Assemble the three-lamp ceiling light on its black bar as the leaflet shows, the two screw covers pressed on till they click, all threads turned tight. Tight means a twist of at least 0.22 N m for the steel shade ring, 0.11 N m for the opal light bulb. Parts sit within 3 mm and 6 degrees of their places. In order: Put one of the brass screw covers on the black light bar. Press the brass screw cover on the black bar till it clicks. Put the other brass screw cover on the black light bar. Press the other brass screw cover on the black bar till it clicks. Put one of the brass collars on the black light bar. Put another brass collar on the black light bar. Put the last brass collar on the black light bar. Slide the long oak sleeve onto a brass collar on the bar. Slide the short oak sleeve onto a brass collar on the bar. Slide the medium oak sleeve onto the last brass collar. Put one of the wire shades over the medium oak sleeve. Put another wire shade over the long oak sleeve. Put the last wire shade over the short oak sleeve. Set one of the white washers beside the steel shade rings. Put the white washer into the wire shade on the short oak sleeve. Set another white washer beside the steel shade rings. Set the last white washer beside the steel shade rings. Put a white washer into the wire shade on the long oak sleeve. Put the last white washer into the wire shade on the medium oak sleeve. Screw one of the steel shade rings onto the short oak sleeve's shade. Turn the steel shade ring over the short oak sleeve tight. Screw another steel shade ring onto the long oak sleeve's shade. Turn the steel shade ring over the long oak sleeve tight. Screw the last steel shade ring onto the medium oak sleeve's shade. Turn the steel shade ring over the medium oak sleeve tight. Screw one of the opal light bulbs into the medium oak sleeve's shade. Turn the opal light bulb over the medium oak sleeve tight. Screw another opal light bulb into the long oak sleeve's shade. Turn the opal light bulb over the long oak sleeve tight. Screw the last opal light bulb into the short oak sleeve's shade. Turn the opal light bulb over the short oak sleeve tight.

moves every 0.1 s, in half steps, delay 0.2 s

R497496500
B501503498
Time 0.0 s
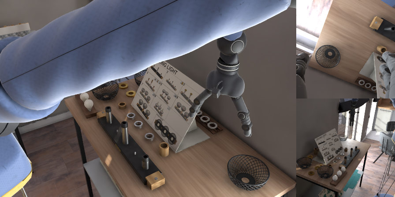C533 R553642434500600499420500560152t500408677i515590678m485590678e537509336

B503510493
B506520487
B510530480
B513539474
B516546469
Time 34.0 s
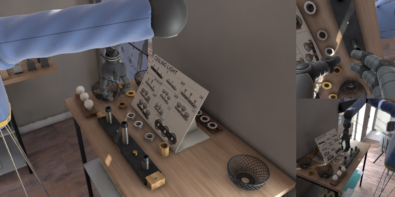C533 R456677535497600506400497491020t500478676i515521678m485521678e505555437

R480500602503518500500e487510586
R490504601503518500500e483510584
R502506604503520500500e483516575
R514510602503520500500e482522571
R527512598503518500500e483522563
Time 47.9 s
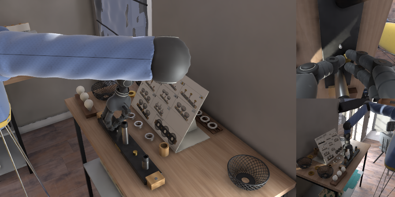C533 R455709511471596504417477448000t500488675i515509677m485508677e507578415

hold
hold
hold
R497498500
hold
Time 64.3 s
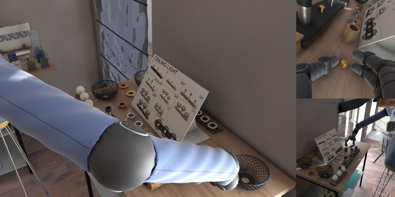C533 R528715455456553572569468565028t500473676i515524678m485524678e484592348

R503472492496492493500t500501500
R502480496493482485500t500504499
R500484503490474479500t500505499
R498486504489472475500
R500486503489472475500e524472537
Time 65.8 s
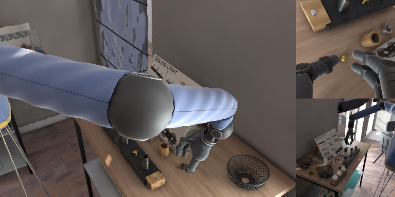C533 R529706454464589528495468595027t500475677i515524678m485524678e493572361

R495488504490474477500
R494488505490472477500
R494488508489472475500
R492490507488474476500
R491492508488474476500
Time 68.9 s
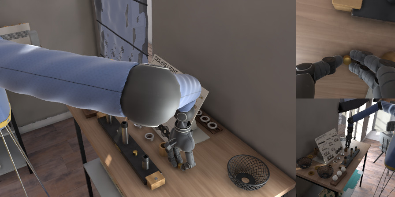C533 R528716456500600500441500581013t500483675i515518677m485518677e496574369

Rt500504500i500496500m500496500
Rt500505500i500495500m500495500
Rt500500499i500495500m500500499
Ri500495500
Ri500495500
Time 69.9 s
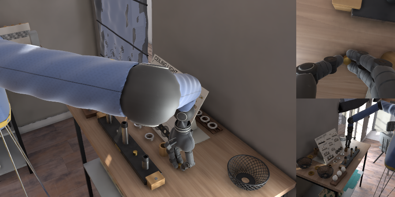C533 R528716456500600500441500581006t500485676i515510677m485515678e496574369

Rt500506498i500496499
hold
Rm500494498
hold
Rt500507498
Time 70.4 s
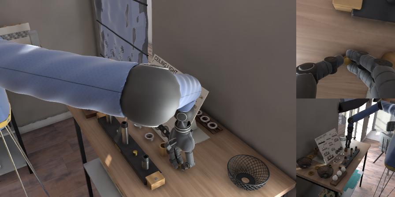C533 R528716456500600500441500581005t500485676i515510677m485515678e496574369

hold
R497490503
R497472503
R493452504
R485432507500498500500
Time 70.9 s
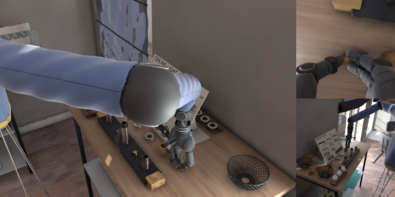C533 R528714456500600500441500581004t500486676i515510678m485515678e496573368

R473422518500490500500e496468495
R454422532500472500500e501462510
R439430545498458501500
R429446553498454501500
R422460557498454501500
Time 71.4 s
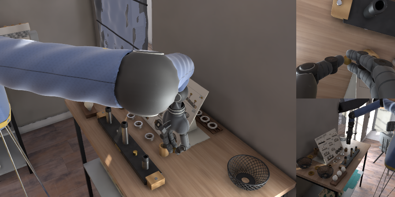C533 R518695463501600500427500568004t500486676i515510678m485515678e495564368

R418464558498454501500e515480545
R418466558498452501500e516478549
R419466559500452500500e515478551
R418464561500452500500e515478551
R416464559500454503500e514478559
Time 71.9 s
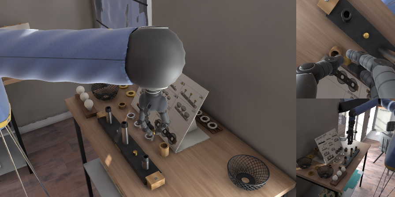C533 R497685479501600500404501530004t500486676i515510678m485515678e499557380

R418466558500454503500e512476563
R419468559500454500500
R419468559500454500500
R416470559500454503500
R418486558500454503500e508488580
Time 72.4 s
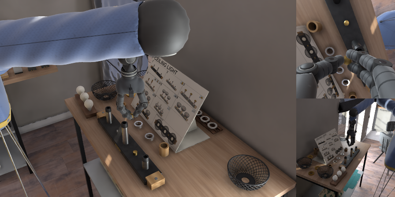C533 R475676495501600500401501485004t500486676i515510678m485515678e503550400

R427520553500454500500e509506587
R443552541500460500500e510532576
R467572523501474502500e510554542
R485576507501488502500e509560519
R494564500
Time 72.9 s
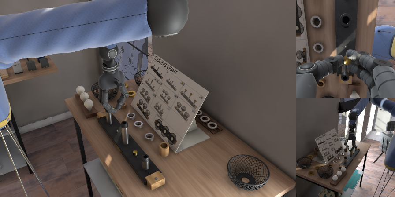C533 R459685508500600500414500450004t500486676i515510678m485515678e506553423

R497542500
R497516500
hold
hold
R504512499
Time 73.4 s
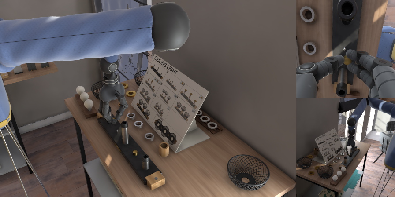C533 R458695507500600500414500448004t500486676i515510678m485515678e507561425

R510528496
R510538496
R506542498
R503534500
R498522501t500507497i500497499m500493497e500514503
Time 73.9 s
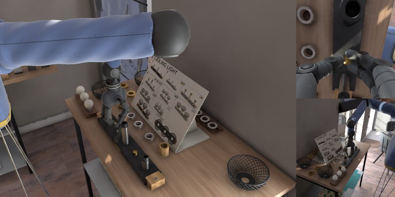C533 R461703507500600500414500448004t500486676i515510678m485515678e507567424

R496510501
hold
hold
hold
hold
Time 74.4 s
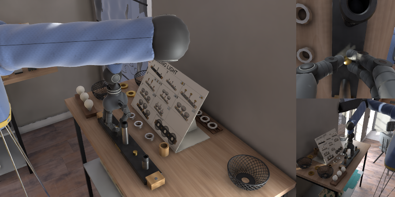C533 R461706507500600500414500448004t500486676i515510678m485515677e507569425

R497500500
R497502500
R497502500
R497502500
R497502500
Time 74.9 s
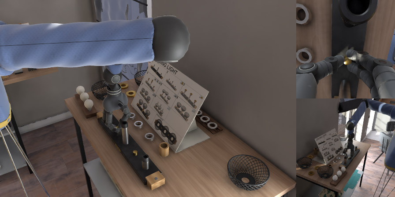C533 R461707507500600500414500448004t500486676i515510678m485515677e507569425

R498502501
R498502501
R496504501
R496504501
hold
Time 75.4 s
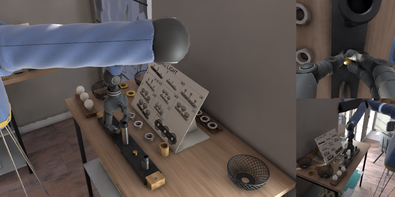C533 R461709507500600500414500448004t500486676i515510678m485515677e507571425

R497500500
hold
hold
hold
Rt500503499i500498500m500496499
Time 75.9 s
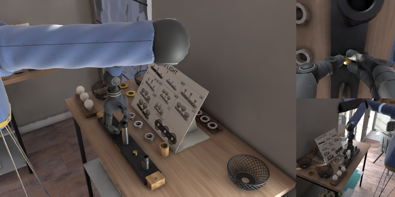C533 R461709507500600500414500448004t500486676i515510678m485515677e507571425

Rt500501500i500499500m500499500
Rt500498500i500502500m500502500
Rt500497500i500503500m500503500
Rt500496500i500505500m500504500
Rm500504500
Ri500506500m500502500
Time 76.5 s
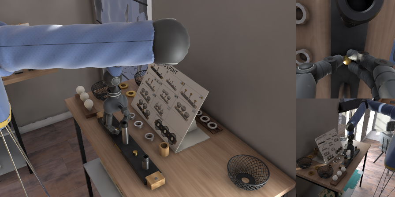C533 R461709506500600500414500448010t500482677i515513678m485518678e507571425

Rt500498500m500500499
Rm500499500
Ri500502500
Rm500500501
R498496501
R498488501
R497476500
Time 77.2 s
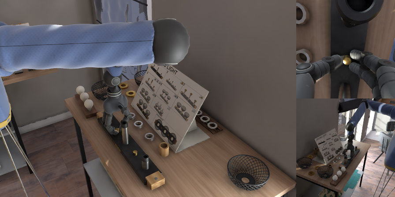C533 R461709506500600500414500448017t500479677i515519678m485519678e507571425

R489472496
R474476491
R468486488
R472498489
R481506493
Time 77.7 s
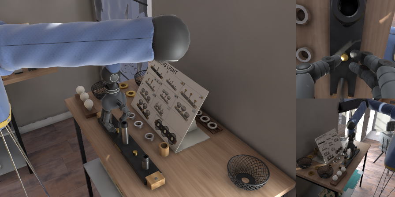C533 R457704505500600500414500448018t500479677i515519678m485519678e507568424

R490508498
R496508501
R498508501
R497508500
Rt500499501
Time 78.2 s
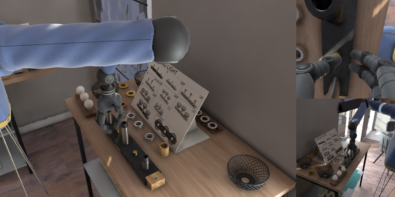C533 R455706504500600500414501448017t500480676i515519678m485519678e507570424

R496498501
R496484501t500498501e499488496
R497480500e499484493
R497484500t500499500e499490493
Rt500501500
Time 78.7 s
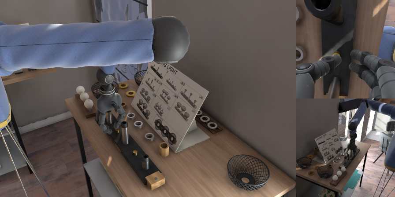C533 R455704504500600500414500448018t500478677i515519678m485519678e507568424

Rt500501500
hold
Rt500497501i500504501m500504501
Rt500480506i500520505m500521505
Rt500459506i500546505m500540505
Rt500440501i500554502m500557502
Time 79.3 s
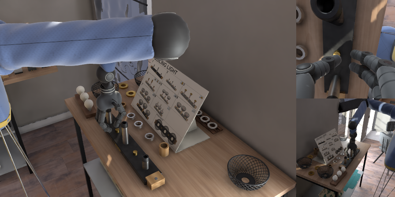C533 R455703504500600500414500448027t500475679i515524680m485524680e507567424

Rt500449495i500552495m500549496
Rt500469494i500533494m500534494
Rt500483494m500518494
Rt500492497m500509497
Ri500502499m500504499
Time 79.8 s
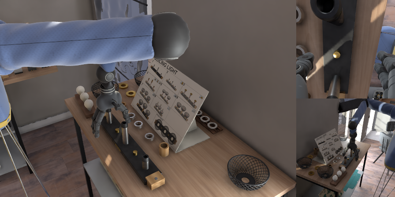C533 R455703504500600500414500448152t500411678i515589679m485587679e507567424

R498488507t500508500i500492499m500492500
R497470518500502500500t500513500i500489499m500488500
R497464537500508500500t500512500i500489500m500488500
R499474557500516500500t500510499i500489499m500490499
R500488571500522500500t500507500i500488500m500489500
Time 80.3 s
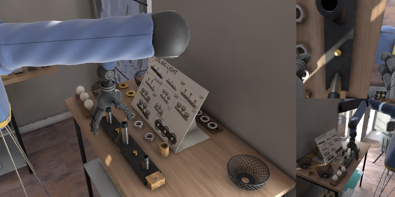C533 R455699507500600500414500450141t500417677i515581678m485580679e507564427

R500494577500524500500t500507500i500489500m500489500e494498566
R500496577500524500500t500506500i500488500m500488500e494500563
R499498575500524500500t500507500i500488500m500488500
R497500574500524500500t500507500i500488500m500488500
R500498574502524499500t500508500i500488500m500488500
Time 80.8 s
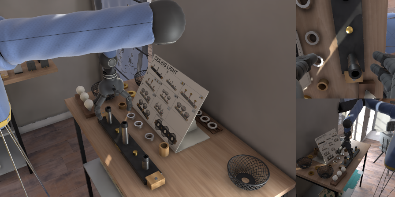C533 R456697526500600500405499469113t500429677i515564678m485564678e505564445

R500498574502524499500t500509500i500488500m500488500
R497498574502522499500t500509500i500488496m500488496e487506556
R499498575502522499500t500509500i500488490m500488490
R500498574500524500500t500509500i500494494m500495495
R500500574500524500500t500509500i500496493m500496493
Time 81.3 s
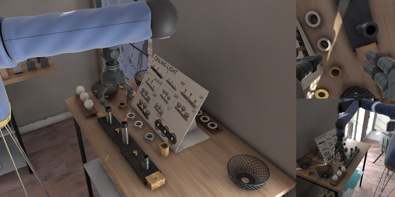C533 R457697547500600500400500491082t500441677i515546676m485546676e502567462

R499498575502524499500t500511494
R497498574502524499500t500512489
R500498574502522499500t500503501i500498499m500498499
R500498574502522499500t500500499i500501500m500501500e476510555
R499498575502524499500t500502498i500501500m500500499
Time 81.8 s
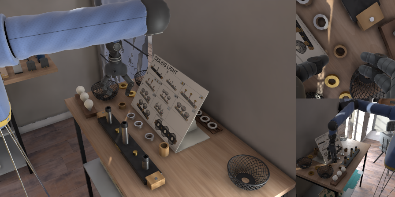C533 R457698569499600500401499517059t500457670i515539667m485539668e497571478

R499498575502524499500t500505497i500498500m500498500
R500498574502524499500t500502496i500501500m500501500e470506560
R497500574500524500500t500501497m500501501e463486567
R499498575502522499500i500501500m500501500e461484565
R499502572500522497500t500500498e464508560
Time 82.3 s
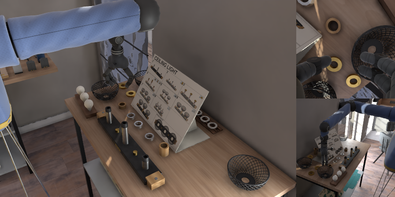C533 R458698588499600500407499537057t500459669i515539667m485539667e488570495

R500498574502524499500e463520555
R498508571502524499500e463526555
R500514571502524499500
R500522561502518499500
R496534538502510499500
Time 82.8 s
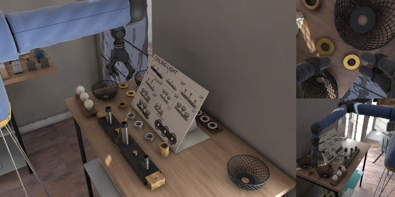C533 R459699608500600500418500557057t500459666i515540667m485539667e477575511

R497530518
hold
R499500498
hold
hold
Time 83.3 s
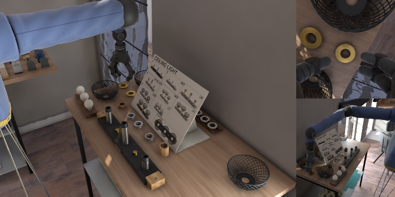C533 R459706616500600500422500562058t500459666i515540667m485539667e473580516

hold
R497516500
R499534498500502500500
R499544498
R499544498
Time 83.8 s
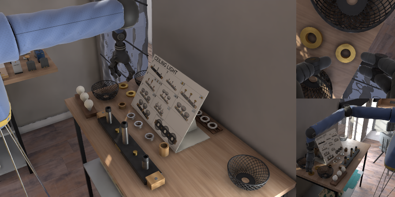C533 R459710616500600500422500563058t500459666i515540667m485539667e473582516

R497536500
R497522500t500502498i500496494m500496494
R496512501t500505493i500495493m500495493
R497506500i500495494
Rt500503495i500496497m500496497
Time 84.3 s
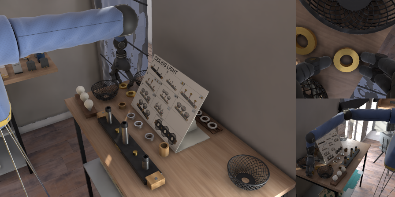C533 R459719616500600500422500563052t500461664i515536663m485536663e471589517

Ri500496499m500496499
Rt500501499
Rt500502500i500495500m500495500
R497498500t500503500i500495500m500495500
Rt500499501i500495500m500499500e494496508
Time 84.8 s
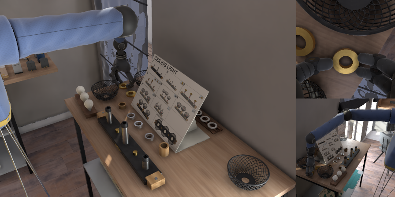C533 R459719615500600500422500563044t500465658i515531660m485531660e471589517

Rt500502500i500498499m500498499
Rt500505499i500496498m500496498
Rt500508497i500495497m500495497
hold
R497488500t500509496m500494498
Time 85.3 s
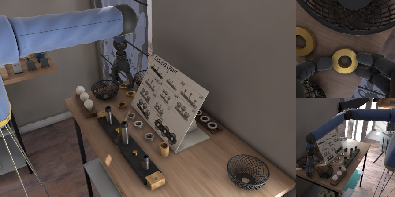C533 R459719615500600500422500563043t500464660i515529660m485530660e471588517

R497470500
R496448495i500494498
R497428487
R496416471500492500500
R494422447500478500500
R490436424497466500500
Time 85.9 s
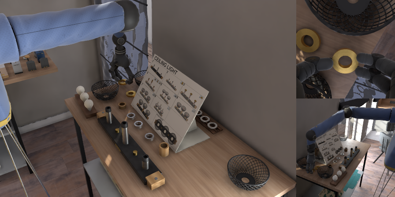C533 R459707614500600501422500562043t500464659i515530660m485530660e476578512

R490456408497462500500e541448441
R489474401498460501500
R488480397498460501500
R486484395498460501500
R486484398498460501500
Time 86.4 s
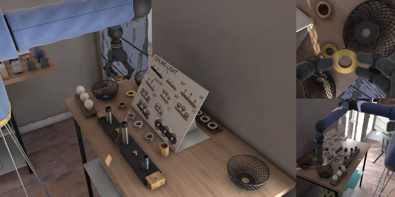C533 R456693588501600501405501530043t500465659i515530661m485530660e489565494

R486486398496460501500e529470433
R488484397496460501500e525466434
R487482400498460501500
R487482400498460501500
R485486397497460500500
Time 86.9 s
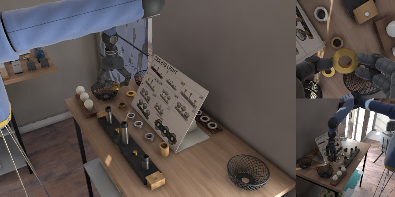C533 R453689560501600501400501492043t500465659i515530661m485530660e497556473

R486484398497460500500e520478425
R487488403498460501500e515478426
R488492407498462501500
R488500425497472500500
R492514451497484500500
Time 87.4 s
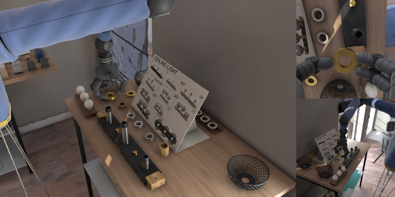C533 R450686535500600501409501459043t500465659i515530661m485530660e502550452

R495516476498492501500
R498508491
R497500497497500500500
hold
hold
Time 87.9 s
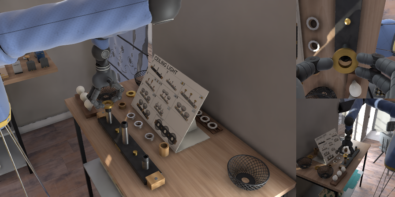C533 R449689525500600501414500449043t500465659i515530661m485530660e503551448

R497506500
R497514500
R498516501
R497516503
R496524501
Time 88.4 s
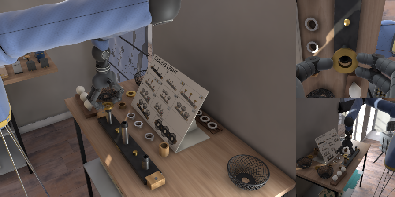C533 R449691525500600500414500449043t500465659i515530661m485530660e503554448

R496534501e504526502
R497548500e504536505
R498554501e505542503
R497556500e504546505
R497550500e503544503
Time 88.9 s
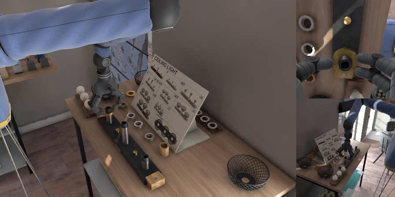C533 R449703525500600500414499449043t500465659i515530661m485530660e504562451

R497538500502500499500e503532497
R497522500
R494510500
R496502501
R498498501
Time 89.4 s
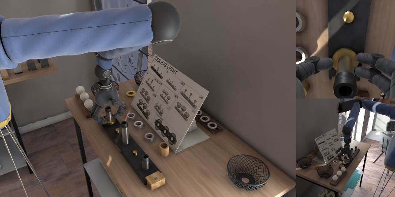C533 R449713525500600500414500449043t500465659i515530661m485530660e504569453

hold
Rt500506497i500495498m500496499
Rt500502499i500498499m500498500
Rt500499501i500501500m500501500
Rt500498504i500502500m500502500
Rt500497505i500504500m500504500
Rt500498503i500506503m500506503
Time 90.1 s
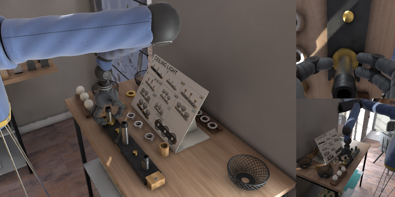C533 R449713525500600500414500449044t500464660i515531660m485531661e504569453

Rt500500499
Rm500503502
hold
hold
R497492503
R498472501t500499500
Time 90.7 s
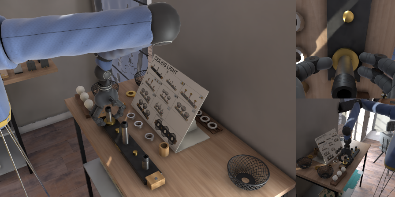C533 R449713525500600500414500449051t500463661i515536663m485536663e504569453

R497448500
R496424498
R497408503500498500500t500498503i500503504m500503504e496432483
R502402517498492501500t500498504e492426491
R507410536498484501500e489434502
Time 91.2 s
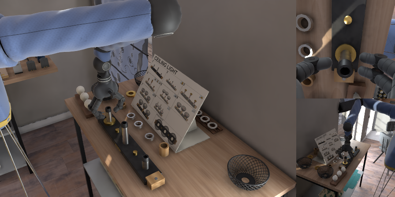C533 R449697525500600501415501448053t500461662i515537664m485537664e504557449

R515442564498474501500e487458527
R522480587497464500500e486484554
R528510597499460498500e484504570
R528526597502458499500t500499500e484516570
R527530596502458499500e482520571
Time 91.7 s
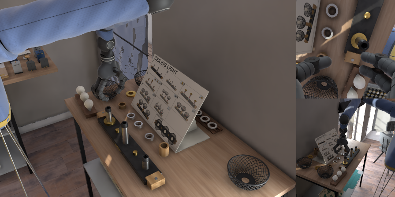C533 R456687546500600499435499424057t500460665i515539667m485540667e500548461

R526532594502460499500e477520575
R526534594502460499500
R527532596502458499500
R527532596502460499500
R527532593503460497500
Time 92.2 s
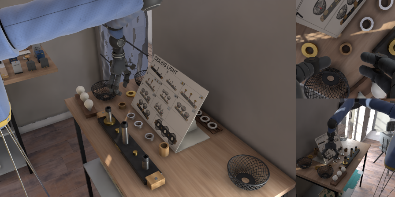C533 R463695569499600499465499406058t500459666i515539667m485540667e493552482

R525532587503462497500
R523528578503466497500
R518526561503474497500
R511522541502482499500e477518538
R503514519502492499500e489510518
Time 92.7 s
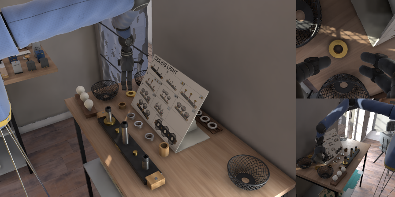C533 R470704592499600499498499400058t500459666i515539667m485540667e483558501

hold
hold
hold
R497498500
hold
